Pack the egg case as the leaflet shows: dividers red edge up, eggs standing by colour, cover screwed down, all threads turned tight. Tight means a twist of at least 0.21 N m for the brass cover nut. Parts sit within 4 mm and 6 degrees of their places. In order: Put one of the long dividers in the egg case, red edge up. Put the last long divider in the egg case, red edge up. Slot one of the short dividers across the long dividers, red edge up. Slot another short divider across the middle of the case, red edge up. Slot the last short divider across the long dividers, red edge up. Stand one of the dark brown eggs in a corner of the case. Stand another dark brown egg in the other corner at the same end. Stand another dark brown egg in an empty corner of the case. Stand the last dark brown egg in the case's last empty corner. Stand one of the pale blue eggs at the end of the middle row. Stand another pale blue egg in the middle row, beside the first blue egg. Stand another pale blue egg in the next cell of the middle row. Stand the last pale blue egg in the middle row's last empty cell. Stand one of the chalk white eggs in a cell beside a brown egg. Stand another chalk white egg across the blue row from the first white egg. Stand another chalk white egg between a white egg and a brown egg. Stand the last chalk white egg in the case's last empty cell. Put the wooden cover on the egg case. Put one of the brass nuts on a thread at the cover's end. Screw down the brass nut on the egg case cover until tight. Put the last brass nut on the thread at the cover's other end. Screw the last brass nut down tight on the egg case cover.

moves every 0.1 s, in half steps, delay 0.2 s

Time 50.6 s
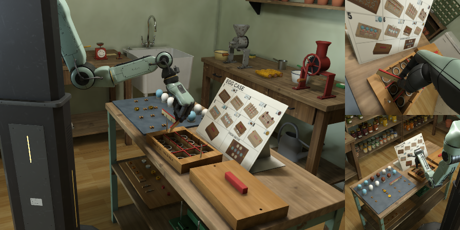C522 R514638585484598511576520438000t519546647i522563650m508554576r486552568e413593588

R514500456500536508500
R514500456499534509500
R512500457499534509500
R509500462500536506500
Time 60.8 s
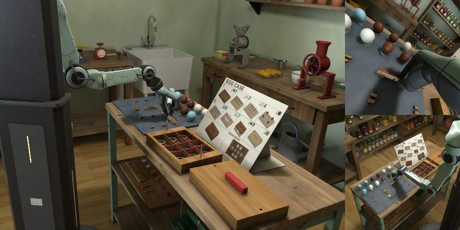C522 R502658652500600500596500528000t520546648i522566650m508552589r486548579e399596597

R504424486t502512496m500500496r500500497
R508420472501504502500m500500496r500500497
R517436447501514504500m500500496r500501497
R526462421499522504500m500500496r500501497
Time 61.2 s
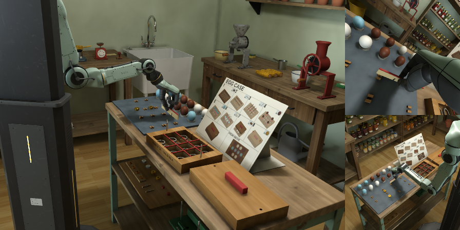C522 R502645650500600500596500528000t519548648i522565650m508552583r486548574e399596596

R530484407500524506500
R528494401500524506500m500500497r500501497
R525498398499524504500
R521500406499526504500m500501498r500501498
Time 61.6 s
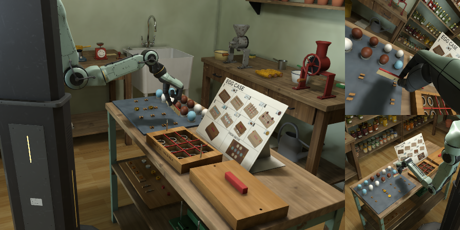C522 R507638633497600501599503512000t519548648i522565650m508552579r486549571e401596593

R515500426500530506500
R510500445498532507500m500502498r500502499
R507500456498534507500
R505500463498536507500
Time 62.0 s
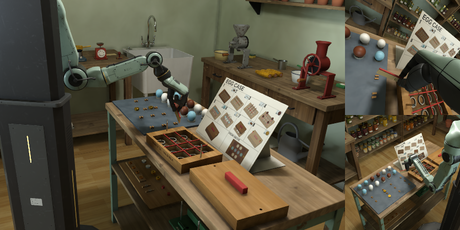C522 R511638614493600503599508491000t519548648i522565650m508553577r486550568e403596591

R505500463500536506500
R505500461500534508500
R505500461500534508500
R503500463498534507500
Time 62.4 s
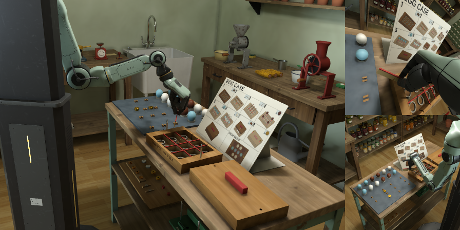C522 R512638605489599506593513465000t519548648i522565650m508554576r486552568e407595591

R501500464498534507500
R501498462500534508500
R502500460500534508500
R502500460500534506500
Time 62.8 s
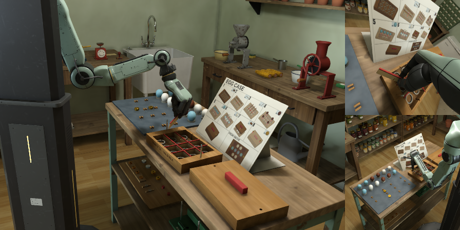C522 R512638597485598510579518442000t519548648i522565650m508554576r486552568e412593591

R501500462500534506500
R501500462499534509500
R501500462500534508500
R501500464500534508500
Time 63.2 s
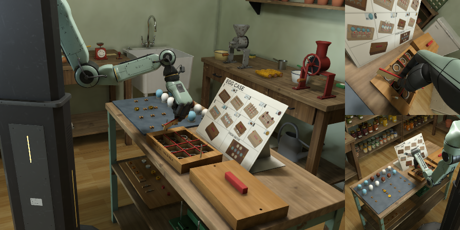C522 R512638589483597515560522423000t519548648i522565650m508554576r486552568e417591590

R501502470500534508500
R501510477500530506500
R500528479499518504500
R498544482499508503500
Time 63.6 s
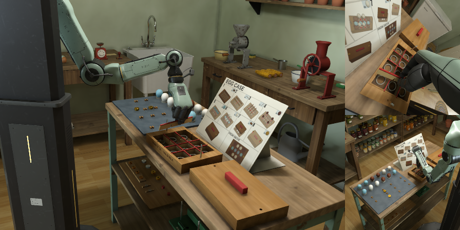C522 R513639581482596521536526411000t519548648i522565650m508554576r486552568e424589589

R499542490
R499528498
R500514500
hold
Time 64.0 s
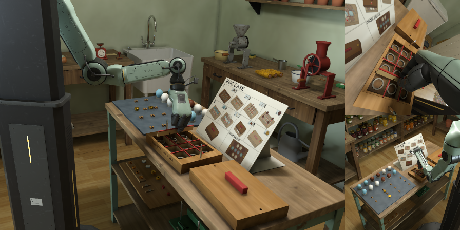C522 R513647578482596522530527408000t519548648i522565650m508554576r486552568e424589588

hold
R498504501
R498510501
R498510501500502500500t503512496
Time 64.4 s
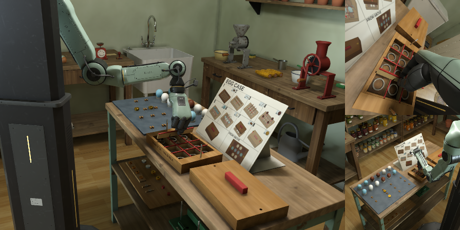C522 R513648578482596522530526408000t519548648i522565650m508554576r486552568e424589588

R500508500
R500506500497502499500
R500504500495504497500
R503502501
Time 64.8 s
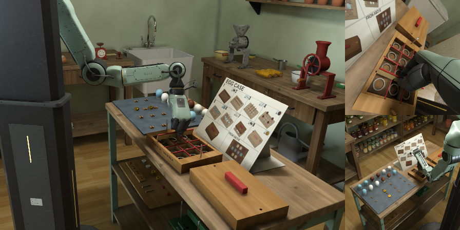C522 R513650579482596521530526408000t520548648i522565650m508554576r486552568e423589588

R505502503497500497500
hold
R500502500499498496500
R500500500496496495500
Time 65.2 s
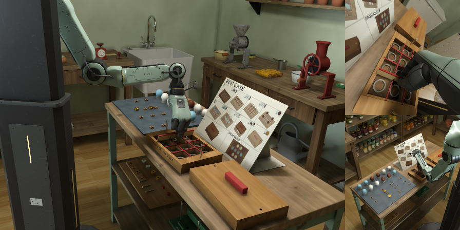C522 R513651579485597519529523407000t520548648i522565650m508554576r486552568e423589589

R497500503491496492500
R495502506486498488500
R494504506481500485500
R492504509479500488500
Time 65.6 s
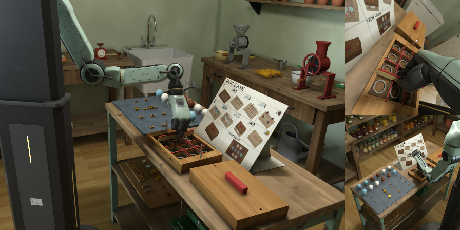C522 R513651579489598514532517407000t520548648i522565650m508554576r486552568e419591590

R492506509478500490500
R494506508480502489500
R496504508484502490500
R497502505
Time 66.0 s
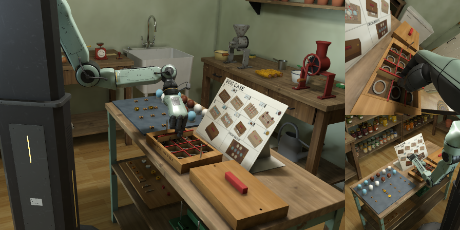C522 R512652580498600498533499406000t520548648i522565650m508554576r486552568e414592593

R499502503497500499500
R500500500
hold
hold
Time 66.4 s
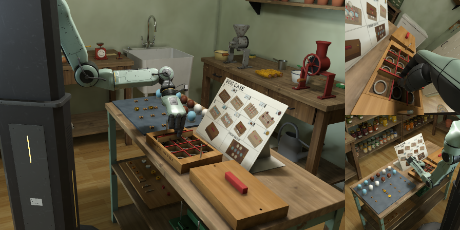C522 R512653580502600492532492406000t520548648i522565650m508554576r486552568e413593593

R498506501
R498512501
R500514500
R500512500
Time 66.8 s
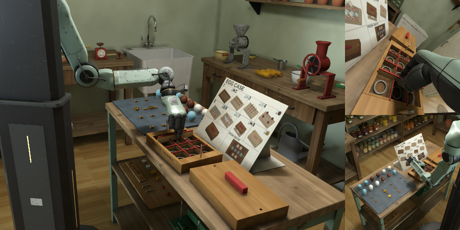C522 R512654580502600492532492406000t520548648i522565650m508554576r486552568e413593593

R500512500
R500514500
R500512500
R500508500t502509497i501491497
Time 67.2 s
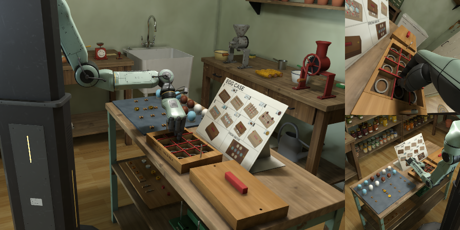C522 R512656580502600492532492406000t520548648i522565650m508554576r486552568e414592593

Rt501503499i501497499
Rt500499500i500501500
R498498501
Rt500499500
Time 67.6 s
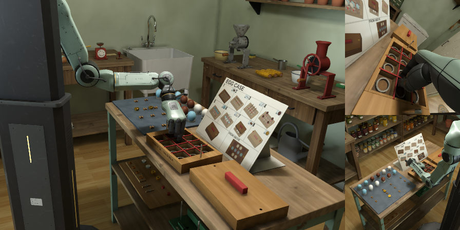C522 R512658580502600493532492406000t520547648i522566650m508554576r486552568e414592593

Rt500499500i499501500
Rt500497500i499503500
Rt500494500i499507499m500498503r500498503
Ri499506500m500499505r500497507
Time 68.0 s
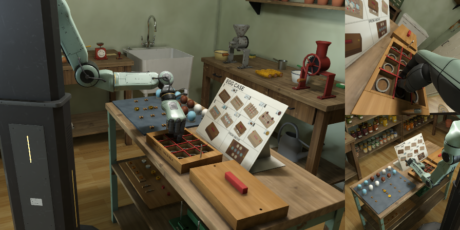C522 R512658580502600493532492406000t519545648i522568650m508554576r486552568e414592593

Rm500499509r500497508
R500492500t500498501m499500508r500498507
R500474500m499500504r500499505
R500452500m500500503
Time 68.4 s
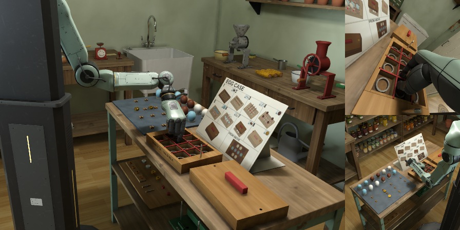C522 R512657580502600493532492406005t519539648i521574650m508552584r486548576e414593593

R500432500m500500503r500500502
R500422500
R500420500m500500503
R500426500
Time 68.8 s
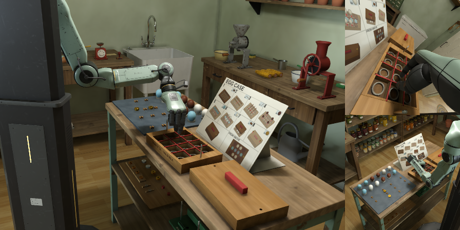C522 R512643580502600493532492406006t519539649i521574650m508552588r486548579e413593593

R500438500
R500458500
R500480500
hold
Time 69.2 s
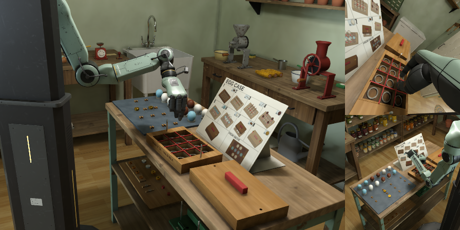C522 R512630580502600493532492406005t519539649i521574650m508552590r486548579e414592594

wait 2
Rt500499500i500502501
Rt500489502i500513503m499502508
Rt500471503i502529503m498513537
Rt500458500i504535500m497546555
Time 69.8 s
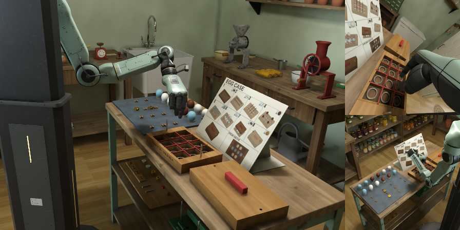C522 R512629580502600493532492406007t519538649i521576651m508552590r486548579e415592594

Rt501461497i508535497m499561549
Rt501474496i507524496m502557524
Ri506513497m503533504
R500500500m502515499
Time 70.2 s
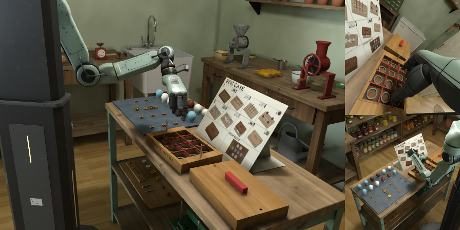C522 R512629580502600493532492406096t519495650i527617651m506602649r486548579e415592594

hold
R501500504500498500500t499506502i500497501m500498500
R503496522500492500500t499510501i500493501m500493500
R506490546503484501500t500513501i500490501m500490500
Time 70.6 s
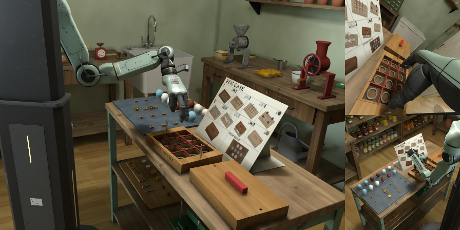C522 R512629581502600493532492406115t520487647i531625649m508625650r486548579e415592594

R508484573503476501500t500511500i500490500m500489500
R512480591503468501500t500509500i500491499m500489500
R512480599503466501500t500509500i500491499m500489500
R512480599503466501500t500511500i500490500m500489500
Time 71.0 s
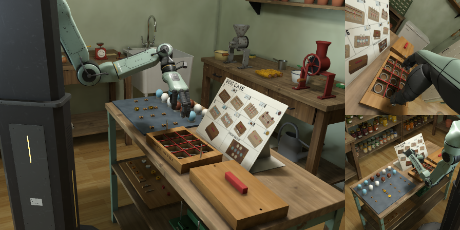C522 R513627593502600494546494411092t520502649i530613650m508613650r486548579e415592597

R513480601503464501500t500511500i500490500m500489500
R513480601503464501500t500510500i500489500m500489500
R513480601503464501500t500509500i500489500m500489500
R513480601505464503500t500508500i500494500m500495500
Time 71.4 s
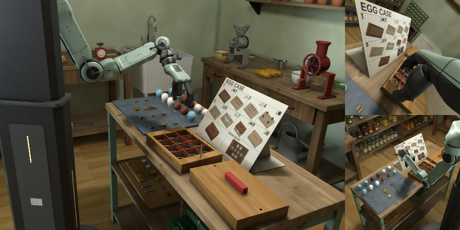C522 R516622615502600495568495427066t519514649i530600650m508599650r486548579e417590604

R513480601505466503500t500502500i500495500m500495500
R513480601504466501500t500502500i500496500
R512480599503466501500i500498500m500498500
R513480596503466501500t500507499i500496500m500496499r500501498
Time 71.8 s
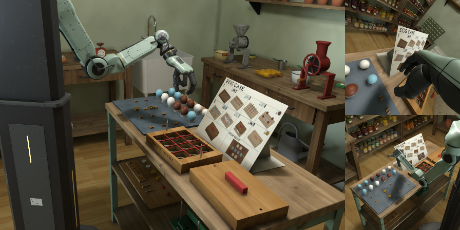C522 R519618638501600497585498448050t519522649i530591650m508590650r486548579e420587611

R512482584504470501500t500500499i501500500m500499500r500500501
R509486568504476501500t500501500r500500501
R506494546503482501500t500498500i500501500m500502500
R505502528503490501500m500501500
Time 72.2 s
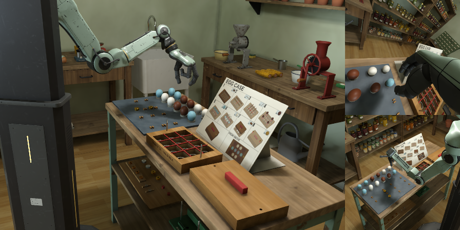C522 R522614660500600499596499471045t519524648i531589650m508588650r486548580e425583617

R502504512502496499500
hold
hold
hold
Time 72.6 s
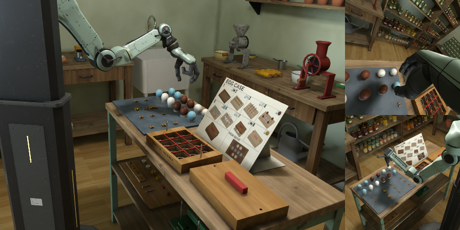C522 R523614664500600500597500476046t519524648i531589650m508589650r486548580e425582619

R500508500e500508500
R500520500e500520500
R500534500e500534500
R500544500e499542498
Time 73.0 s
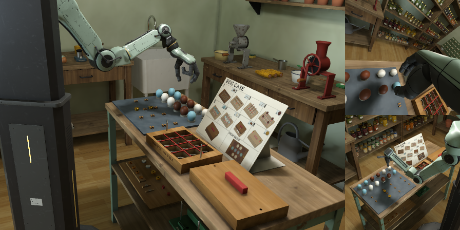C522 R523615664500600500597500476046t519524648i531589650m508589650r486548580e425584619

R500554500e497544499
R500548500e497542499
R498540501e500540500
R500536500e500540500
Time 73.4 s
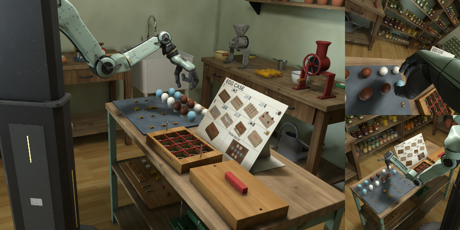C522 R523626664500600500597500476046t519524648i531589650m508589650r486548580e425593618

R500540500e500540500
R500538500e500540500
R500538500e500540500
R500538500e500540500
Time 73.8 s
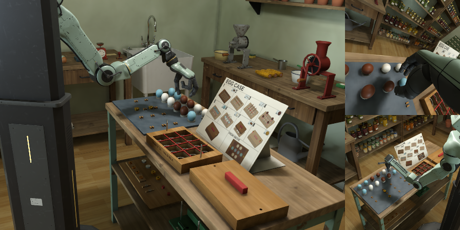C522 R523635664500600500597500476046t519524648i531589650m508589650r486548580e425602618

R500538500e500540500
R500532500e500540500
R500520500e503532501
R500508500
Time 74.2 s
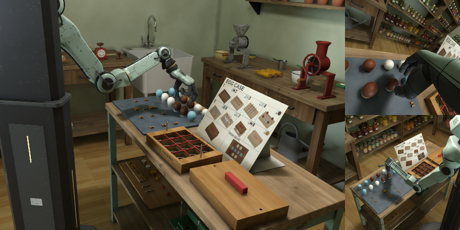C522 R523643664500600500597500476046t519524648i531589650m508589650r486548580e425611618

hold
hold
hold
R498518501i500499500
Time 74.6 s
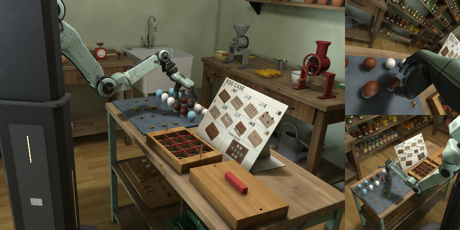C522 R523645664500600500597500476046t519524648i531589650m508589650r486548580e425613619

R496534501
R496538499t500504500i500498500m500498500r500500499
R498530501t500501500m500499500r501500500
R500520500t500504500i500496500m500496500r501500500
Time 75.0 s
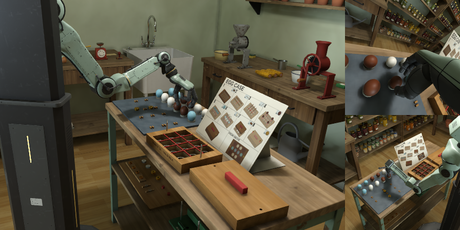C522 R522650664500600500597500476046t519524648i531588650m508589650r486548580e424614618

R500510500t500502500i500498500m500499500r500500501
Rt500507499i500496499m500496499r499500498
Rt500501500i500499500m500498500r499500500
R500500500t500502500i500498500
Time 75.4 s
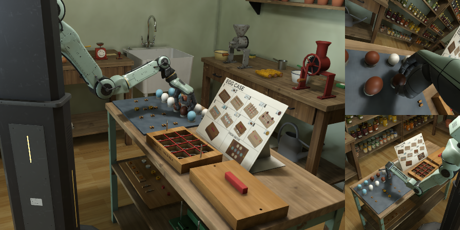C522 R522654664500600500597500476039t520527648i531585650m508586650r487548580e423614618

Rt500506499i500496499m500497499r500500498
Rt501513497i499492498m500494498r500500496
Rt501513497m500494498
R500496500i499493499m500495499r500500497
R500476500t501509498m500496499r500500497
